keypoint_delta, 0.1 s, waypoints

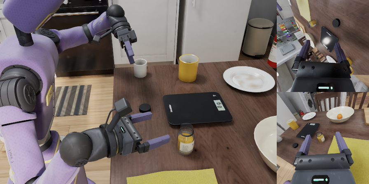R 25 391 412, 88 14 46, 45 9 -89, 68. L -38 406 787, 31 65 -70, -1 73 68, 68. Camera 585, -2 58 82, 100 3 0

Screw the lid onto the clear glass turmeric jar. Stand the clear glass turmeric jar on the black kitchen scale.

R523574543509505492501502488 L517539412454533581534579569
